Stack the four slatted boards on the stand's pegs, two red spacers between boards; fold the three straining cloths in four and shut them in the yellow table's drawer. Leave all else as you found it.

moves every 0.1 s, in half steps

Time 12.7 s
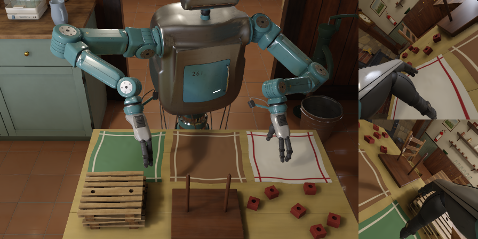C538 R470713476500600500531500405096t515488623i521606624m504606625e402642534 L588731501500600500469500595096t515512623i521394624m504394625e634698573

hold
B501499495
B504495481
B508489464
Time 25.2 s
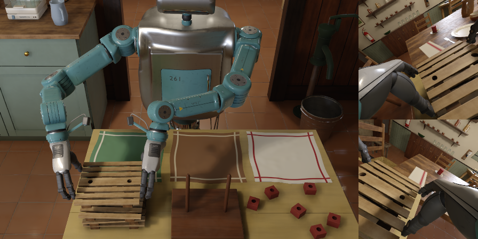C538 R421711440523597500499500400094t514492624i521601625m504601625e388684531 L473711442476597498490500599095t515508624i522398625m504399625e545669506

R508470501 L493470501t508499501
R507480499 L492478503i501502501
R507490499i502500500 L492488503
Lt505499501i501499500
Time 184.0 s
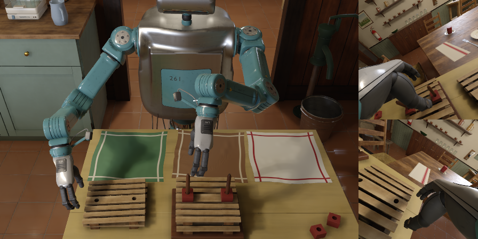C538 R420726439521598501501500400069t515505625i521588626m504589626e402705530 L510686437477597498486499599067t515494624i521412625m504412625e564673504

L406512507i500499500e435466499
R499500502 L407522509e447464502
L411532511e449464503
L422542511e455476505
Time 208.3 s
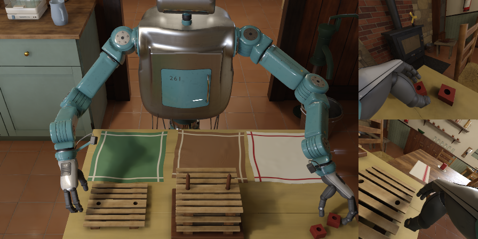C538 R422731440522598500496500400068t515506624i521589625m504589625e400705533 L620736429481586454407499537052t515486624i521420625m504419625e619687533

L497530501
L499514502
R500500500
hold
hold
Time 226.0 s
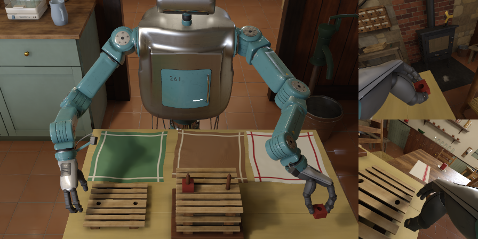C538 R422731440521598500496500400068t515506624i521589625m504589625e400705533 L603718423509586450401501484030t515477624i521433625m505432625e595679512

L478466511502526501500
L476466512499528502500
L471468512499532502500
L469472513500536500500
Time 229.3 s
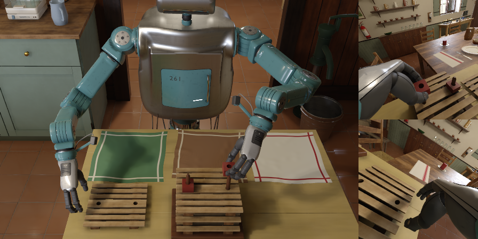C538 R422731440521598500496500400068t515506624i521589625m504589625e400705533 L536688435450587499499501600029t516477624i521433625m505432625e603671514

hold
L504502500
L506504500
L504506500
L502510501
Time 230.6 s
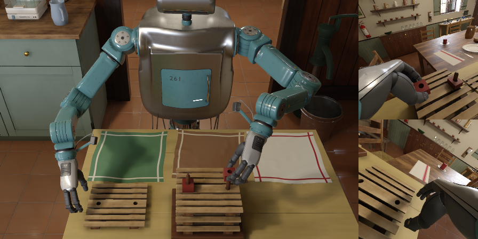C538 R422731440521598500496500400068t515506624i521589625m504589625e400705533 L537694435450587499499501600029t516477624i521433625m505432625e604674515

L500512500
L500510500
L500510500
L500512500
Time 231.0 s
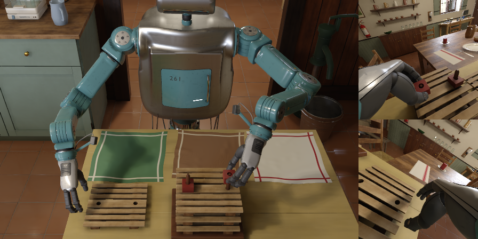C538 R422731440521598500496500400068t515506624i521589625m504589625e400705533 L537696435450587499499501600029t516477624i521433625m505432625e604675516

L500512500
L500512500
L500512500
L500512500
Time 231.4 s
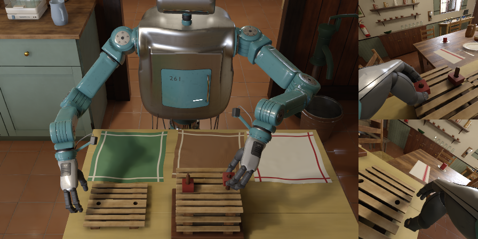C538 R422731440521598500496500400068t515506624i521589625m504589625e400705533 L537699435450587499499501600029t516477624i521433625m505432625e604676516

L500510500
L500510500
L500512500
L500512500
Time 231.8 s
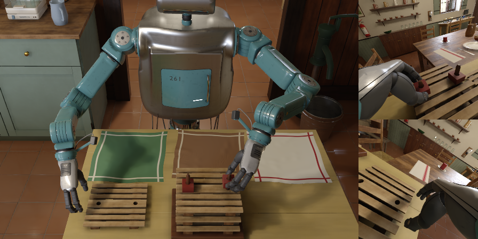C538 R422731440521598500496500400068t515506624i521589625m504589625e400705533 L537702435450587499499501600029t516477624i521433625m505432625e604677516

L500512500
L500510500
L500510500
L500510500
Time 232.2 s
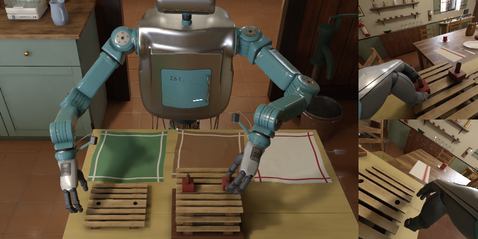C538 R422731440521598500496500400068t515506624i521589625m504589625e400705533 L537704435450587499499501600029t516477624i521433625m505432625e604679517

L500512500
L500510500
L500506500
hold
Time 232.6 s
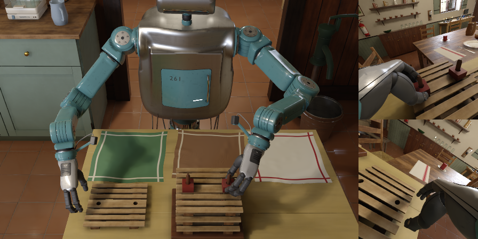C538 R422731440521598500496500400068t515506624i521589625m504589625e400705533 L537706435450587499499501600029t516477624i521433625m505432625e604680517

hold
Lt500492499i500506499m500503499
Lt500498500i500501500m500501500
Lt500501500i500499500m500499500
Lt500501500i500498500m500498500
Lt500502500i500498500m500498500
Lt500502500i500498500m500497500
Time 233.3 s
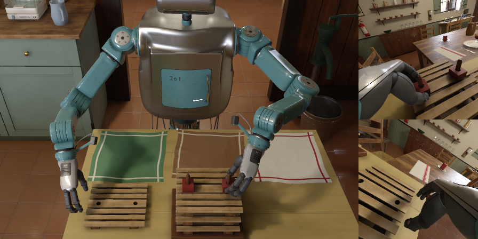C538 R422731440521598500496500400068t515506624i521589625m504589625e400705533 L537706435450587499499501600034t516479624i521430626m505430625e604680517

Lt500506500i500492500m500492500
Lt500508500i500490500m500490500
Lt500506500
hold
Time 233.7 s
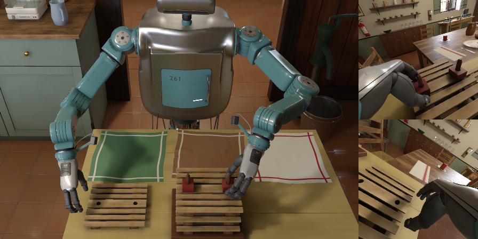C538 R422731440521598500496500400068t515506624i521589625m504589625e400705533 L537706435450587499499501600050t516486624i521421626m505421625e604680517

hold
hold
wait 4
L502482501
R500500500500502500500 L502460501t500502500i500498500m500498500
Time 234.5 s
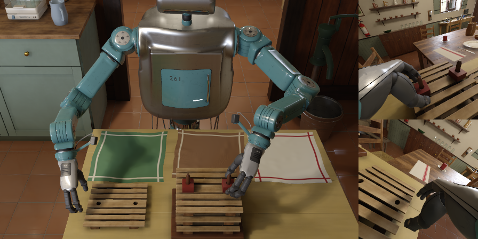C538 R422731440521598500496500400068t515506624i521589625m504589625e400705533 L537703435450587499499501600052t516487624i521420626m505420625e604679517

L498434506t500504500i500495500m500496500
R499500502 L487422510t500502500i500498500m500498500
L472434510500500494500t500505500i500495500m500495500
L453458509501498487500t500502500i500498500m500498500
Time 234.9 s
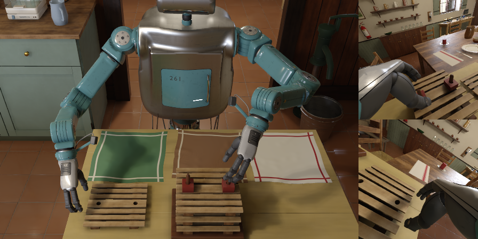C538 R422731440521598499495500400068t515506624i521589625m504589625e400705533 L533689436453588499498501600061t515491624i522415626m504415625e603672514

L428474507502494479500t500505500i500496500m500496500
R499500502 L409480506503492471500t500502500e412450455
L397484503503492467500t500503500i500497500m500497500e392442458
L394488504502492468500
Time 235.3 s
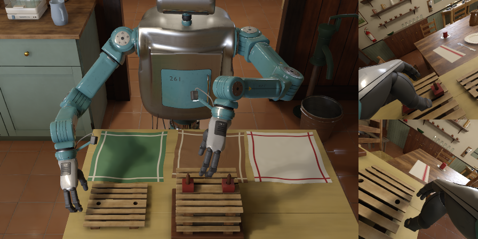C538 R422731441521598499495500400068t515506624i521589625m504589625e400706533 L517686437469595499494499600066t515494624i522412626m504412625e585663506

L398496506500494478500
L404502508
R500500500 L401512509499500497500
L398522512e412488503
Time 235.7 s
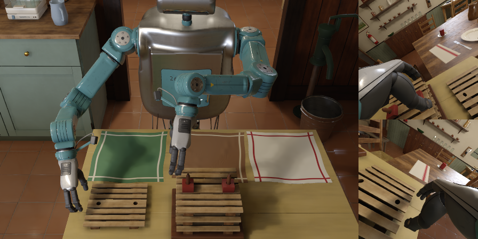C538 R422731441521598499495500400068t515506624i521589625m504589625e400705533 L492687439479598499491499600068t515495624i522411626m504411625e563658503

R497500501 L402532512e421480508
L418536509e431492510
L447542508
L474548506
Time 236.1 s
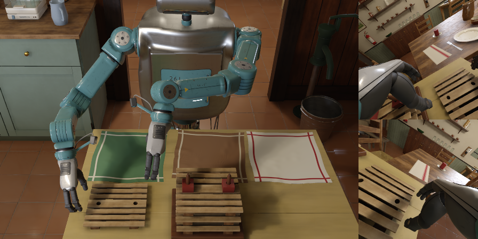C538 R422731441521598499495500400068t515506624i521589625m504589625e400706533 L477696442479598499491500600068t515495624i522411626m504411625e548657505

R500500500 L490558502
L497566501
L501578503
L504588502
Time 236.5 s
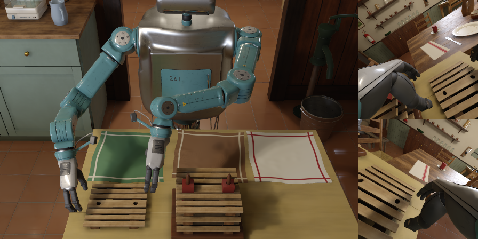C538 R422731441521598499495500400068t515506624i521589625m504589625e400706533 L477711442479598498491500600068t515495624i522411626m504411625e548665505

L502596501e500544504
L502596501e496542505
L502576501
L502554501
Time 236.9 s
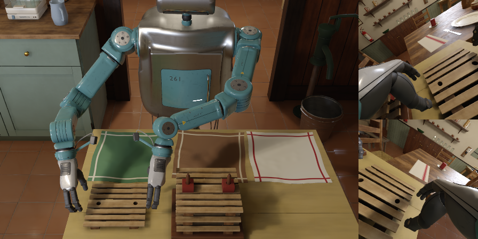C538 R422732441521598499495500400068t515506624i521589625m504589625e400706533 L477729442479598498491500600068t515495624i522411626m504411625e548675506

L502526501
hold
L500500500
hold
L500502500
R499506502 L500506500
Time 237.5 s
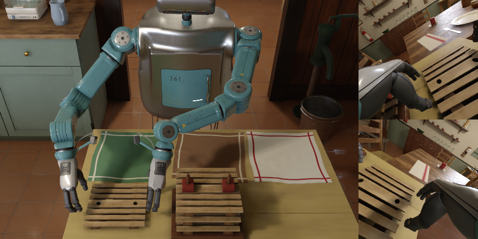C538 R422731441521598499495500400068t515506624i521589625m504589625e400705533 L477732442479598498491500600068t515495624i522411626m504411625e547677506

R499512502 L500512500
R500520500 L498518499
R502524501 L496522498
R502526501 L496524500
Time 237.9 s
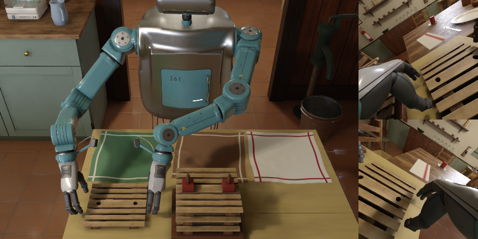C538 R422735441521598499495500400069t515506624i521589625m504589625e400707534 L477735442479598498491500600068t515495624i522411626m504411625e546679507

R504524500 L495524502
R506516500499500502500 L494518500
R504510500 L494512498
R503506499
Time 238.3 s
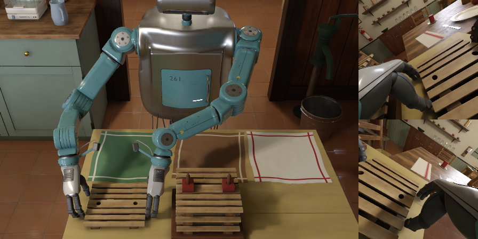C538 R423739441521598499495500400068t515506624i521589625m504589625e401708535 L476739442479598498491500600068t515495624i521411626m504411625e544681508

hold
L499502502t500501500
Rt500499501
Li499500500
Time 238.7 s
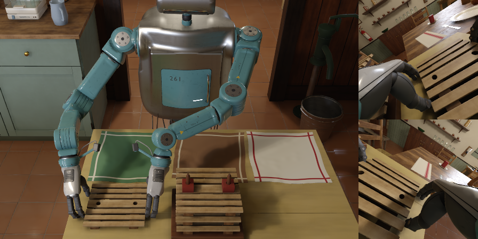C538 R423739441521598499495500400069t515505624i521589625m504589625e401708535 L476739442479598498491500600069t515495624i521411626m504411625e544681508

R504500500 L494502500m499500500
R511500500t500499500 L489502500
R511500500 L487502499
R511500500t502501500i501498500m500499500 L488502502i501500500
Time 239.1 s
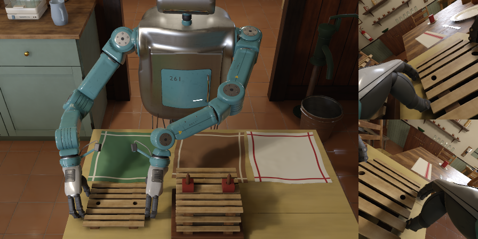C538 R424739441520598499495500400069t512505625i520589625m504589625e401709535 L475739442480598498491500600068t513495624i519412626m503411625e542681509

R511500500t503505500i501495500m500497500 L488502504t503501500i502499500
R513500501t503507500i501494500 L488502504t504501500m501500500
Rt503505500m500497500 L486502503t505501500i503499499
Rt503502500 Lt506501500
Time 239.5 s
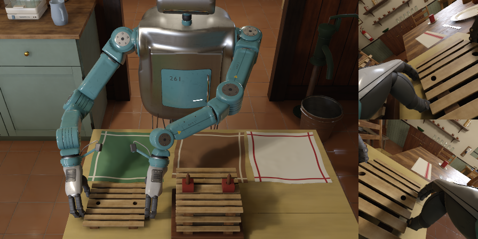C538 R424739441520598499494500400064t512508624i519588625m504586625e402709535 L475739442480598498490500600068t512495624i519412625m504412625e541681509

Rt504500500i502499500m500501500 Lt507501501i504498500
R513500499m500502500 Lt508501501m500499501
Rt504499500 Li504498501
Ri503500500m500502500 Lt509502500
Rt505500500i503496500m500497500 Li504498500
Rm500497500 Lt509503500
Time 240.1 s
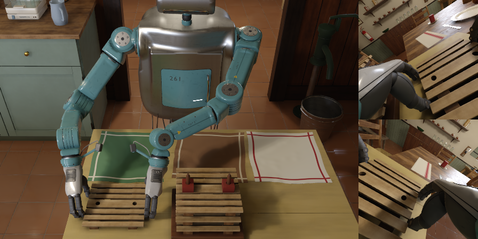C538 R424739441520598499494500400064t510508624i518588625m504586625e402709535 L474739441480598498490500599067t513494624i521412625m504412625e541681509

Rt505498501i503500501m500501500 L485500505t510503500i504498500m500498501
R513498501t505498501
R513496501 L487496505t510503500
R513492501t505500500i503495500m500497500 L487492505
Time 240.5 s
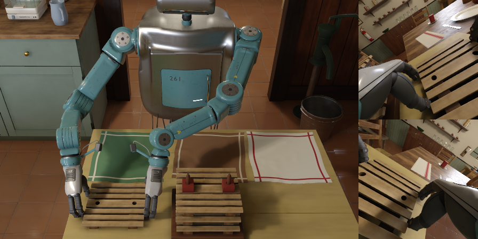C538 R424739441520598499494500400065t510508624i518589625m504588625e401709535 L475739442480598498490500600068t514494624i521412625m504411626e541681509

R513488499 L486488503t510503500m500498500
R513484501 L485482505i503497500m500500499
R514482502t505498500i503501500m500503500 L485476505
R514478502 L487474505i503496500
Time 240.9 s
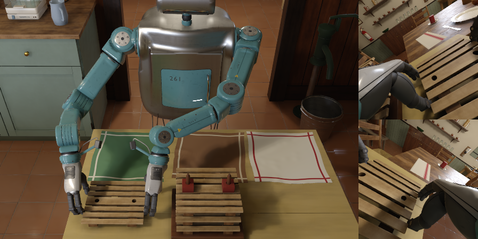C538 R424736441520598499494500400064t510508624i518588625m504585625e401708534 L474737442480598498490500600068t515494625i521413626m504411625e542680509

R514476503t505500500i503496500m500499500 L486474507t509504500m500501500
R513476505 L485474509t509504499
R514478508t505500501 L486474512i503496499
R513478510t505498501i503501501m500503500 L486474512i503495499
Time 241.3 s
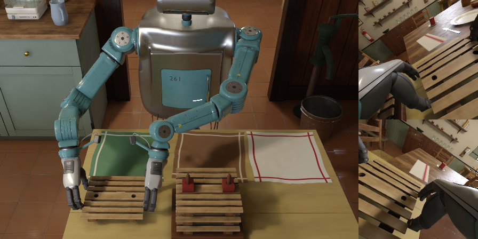C538 R424730442520598499494500400064t510508624i518587625m504585625e400706534 L475731443480598498490500600067t516494624i521413625m504411625e544678508

R515478511 L486474514
R514480512t505501500i503496500m500499500 L485474515t508505500i503494500
R514480512 L487474516
R514480514 L487474516t507505500
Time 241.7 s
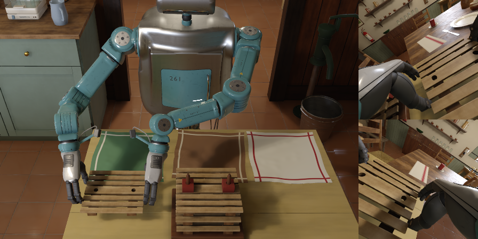C538 R424726445520598499494500400063t510508624i518588625m504585625e398705535 L475727445480598498490500600067t516494624i522413626m504411625e546676507

R514480514t506497501i503500501m500503500 L487476516
R512480514 L487476516t507505500i502493499
R512480512t505500501i503495501m500499500 L487476516t507506500
R514480512 L489476517
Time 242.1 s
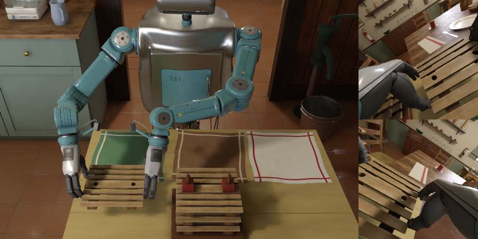C538 R424722447520598499494500400064t509508624i518588625m504586625e397704535 L474723448480598498490500600067t516494625i521412625m504411625e548674506

R515480515 L491476516
R515482515 L491476516
R518482514 L491476516
R517482516 L493476517t507506499i503492500
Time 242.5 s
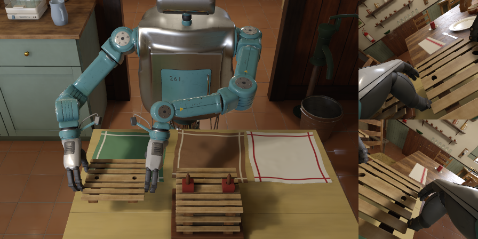C538 R424718449520598499494500400063t509508624i518588625m504584625e396704536 L475719450480598498490500600068t515494625i521412625m504411625e550672505

R519480517 L495476517
R521480517501498498500 L495476517t507507499
R521482517 L497478518
R521482517 L497478518
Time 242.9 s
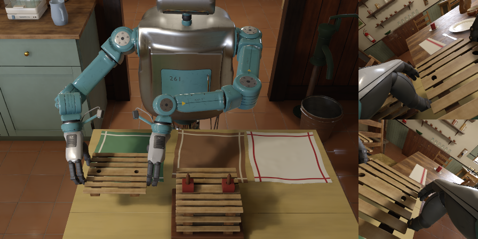C538 R426714453520598499493500400063t509508624i518588625m504584625e395703536 L477714454480598498490500600067t515494624i521412626m504411625e553671504

R522482515 L498478516t507508500i504492499
R523482514 L498478516
R523484514 L499480517t507508499
R523486514 L500480515t507509499
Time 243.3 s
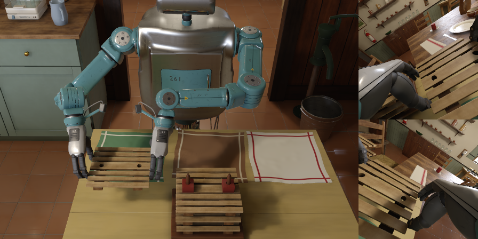C538 R428710456520598499493500400063t509507624i518587625m504584625e394702536 L479711456480598498490500600067t515494625i521412626m504411625e556669504

R523486514 L498480514i504491498
R523486512 L499482513t507509499
R523486512 L499482513
R524486510 L502482512t507509499
